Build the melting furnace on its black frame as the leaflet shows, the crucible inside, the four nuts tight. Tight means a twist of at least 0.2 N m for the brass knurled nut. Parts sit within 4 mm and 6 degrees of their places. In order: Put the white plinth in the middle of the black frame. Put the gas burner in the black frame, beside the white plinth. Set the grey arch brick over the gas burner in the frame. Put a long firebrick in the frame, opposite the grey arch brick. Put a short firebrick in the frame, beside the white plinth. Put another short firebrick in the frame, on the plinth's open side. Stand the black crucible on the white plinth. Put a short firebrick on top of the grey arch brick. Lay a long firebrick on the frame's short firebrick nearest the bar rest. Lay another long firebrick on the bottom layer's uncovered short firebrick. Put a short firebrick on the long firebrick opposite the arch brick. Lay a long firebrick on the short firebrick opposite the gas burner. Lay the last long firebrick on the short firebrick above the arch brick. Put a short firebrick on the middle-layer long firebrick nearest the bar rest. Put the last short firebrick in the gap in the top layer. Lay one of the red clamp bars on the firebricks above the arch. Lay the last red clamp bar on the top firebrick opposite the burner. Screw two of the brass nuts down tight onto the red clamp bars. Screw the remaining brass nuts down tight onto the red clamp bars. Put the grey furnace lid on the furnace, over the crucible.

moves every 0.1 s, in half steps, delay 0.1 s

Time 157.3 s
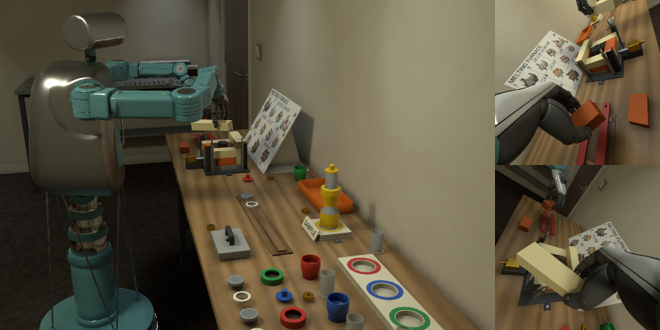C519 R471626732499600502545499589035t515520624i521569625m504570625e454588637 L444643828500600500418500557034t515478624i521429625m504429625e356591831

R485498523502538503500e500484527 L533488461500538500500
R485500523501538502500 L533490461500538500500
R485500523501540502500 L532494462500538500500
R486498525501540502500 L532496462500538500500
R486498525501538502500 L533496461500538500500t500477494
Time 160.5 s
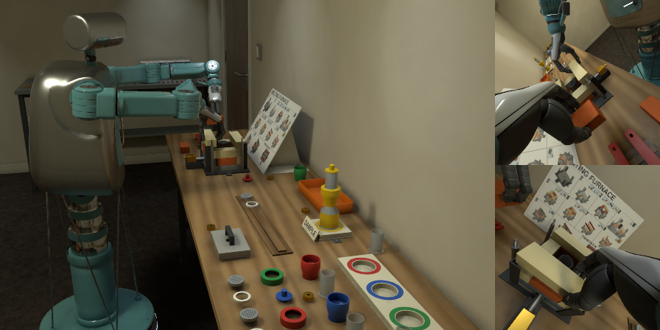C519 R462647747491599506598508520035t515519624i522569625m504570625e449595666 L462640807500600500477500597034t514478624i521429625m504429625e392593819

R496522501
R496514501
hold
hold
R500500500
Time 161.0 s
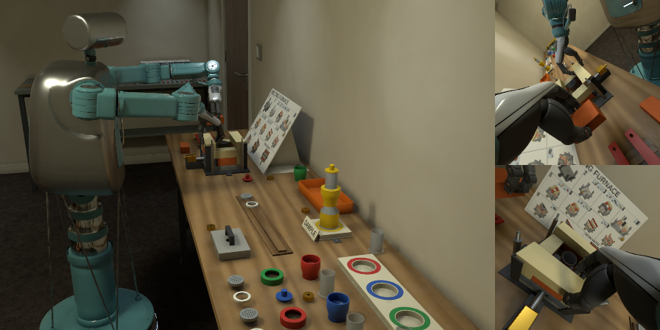C519 R462650747491599505598508520035t515519624i522569625m504570626e448596666 L462640807500600500477500597034t515478624i521429625m504429625e392593819

hold
Rt502512498i499491498m500496499
Rt499500500i500500501m500499500 Lt501479495i500514497m501508498
Rt500499500i500501500m500501500 Lt501480495
Rt500499500i500501500m500502500 Li500513497
Rt500499500i500502499m500502500 Lt501480495
Rt500498500i500503500m500503500
Rt500494500i500509500m500507500 Lt501481495
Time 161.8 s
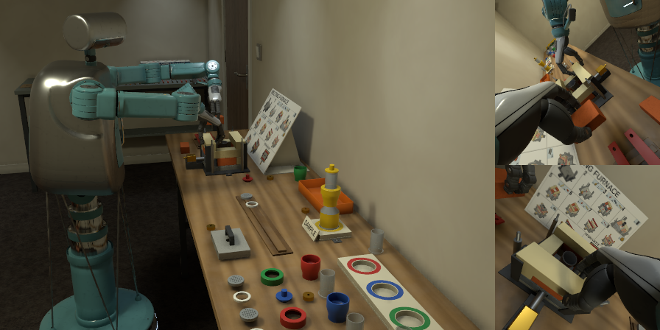C519 R462650747491599505598508520040t515517624i522571626m504572626e448597666 L462640807500600500477500597034t515478624i522429625m505429625e392593819

Rt501495500i500507500 Li499512497
Rt501499500 Lm500507498
Lt501481496
R500488500t500502500i499500500 L501496492
R500468500 L506490474
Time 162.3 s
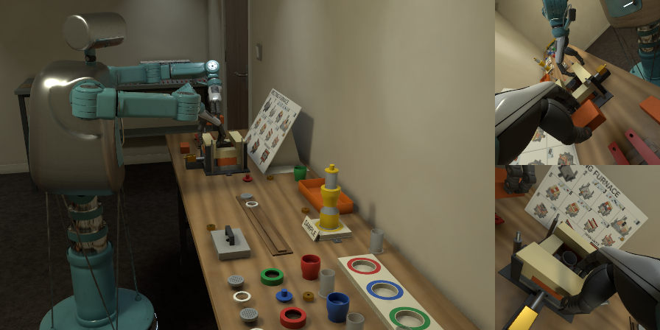C519 R462650747491599505598508520051t515514624i522579626m504579626e448596666 L462640807500600500477500597034t515479624i521429625m504429625e392593819

R503448488e507466490 L510486453
R509434464 L515484432
R513432443 L519486417
R515440435 L520494409
R514454441 L520504412
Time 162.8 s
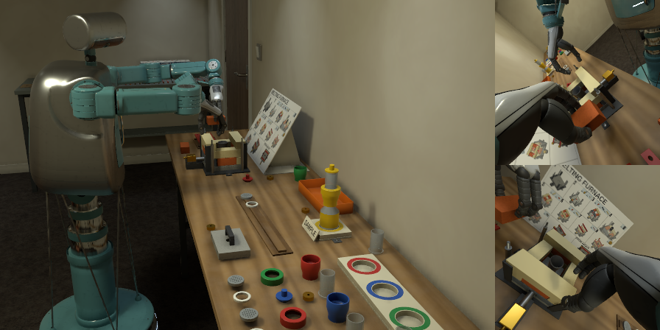C519 R464635739491599506598508520050t515514624i521579626m504579626e452588656 L466637791500600500477500597034t515479624i521429625m504429625e394593817

R512464455 L517512421e521502485
R508478470 L513514436499502498500
R504490485 L510512453
L508508470
L502504486
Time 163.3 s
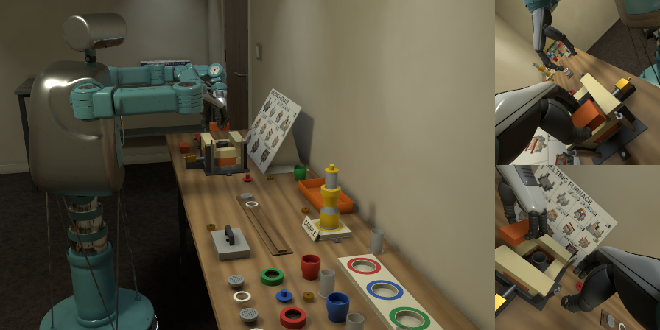C519 R466629730491599505598508520050t515514624i521579626m504579626e453586649 L470639774500600500478500597034t515479624i521429625m504429625e399594813

hold
hold
hold
hold
L502512499
L500524497500498503500
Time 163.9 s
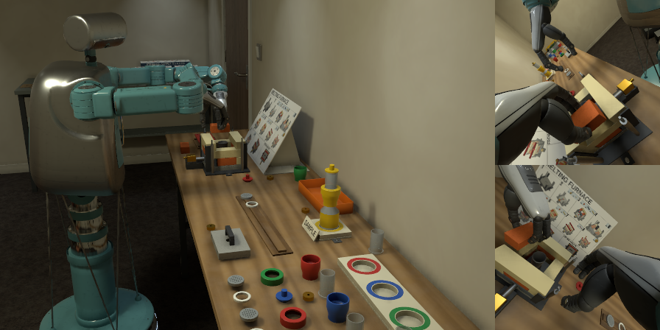C519 R466629730491599505598508520050t515514624i521579626m504579626e453586649 L470640773500600500478500597034t515479624i521429625m504429625e399595813

L500534497
L500538500
L500536500
L500530500
L500516500
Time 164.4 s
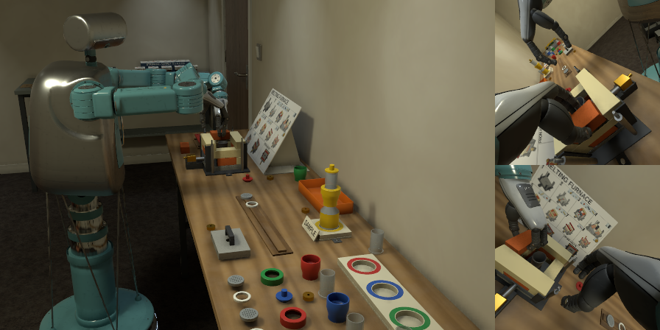C519 R466629730491599505598508520050t515514624i521579626m504579626e453586649 L470649773499600499477500597034t515479624i521429625m504429625e399599812

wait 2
Lt501490498i500506499m500503499
Lt501500500i500501500m500501500
Lt500501500i500499500m500499500
Lt500501500i500498500m500498500
Lt500501500i500497500m500497500
Lt500502500i500497500m500497500
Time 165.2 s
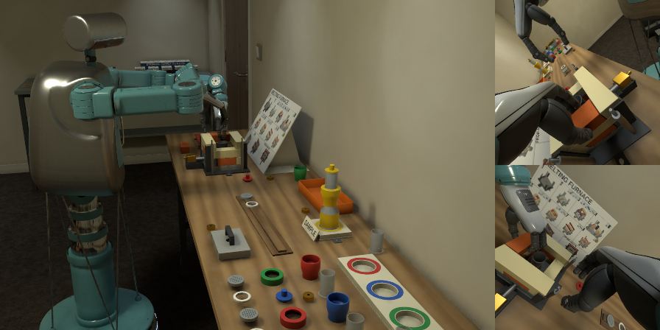C519 R466629730491599505598508520050t515514624i521579626m504579626e453586649 L470650773499600499477500597039t515481625i521427625m504427625e399599812

Lt500508500i500492500m500492500
Li500492500m500492500
hold
hold
hold
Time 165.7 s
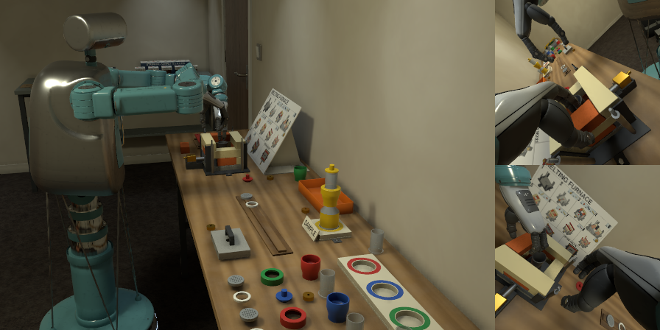C519 R466629730491599505598508520050t515514624i521579626m504579626e453586649 L470650773499600499477500597055t515489625i521418625m504418625e399599812

hold
L500488500
L500468500
L494456505500494500500e489472513
L482456516500482500500
L472462526500472500500
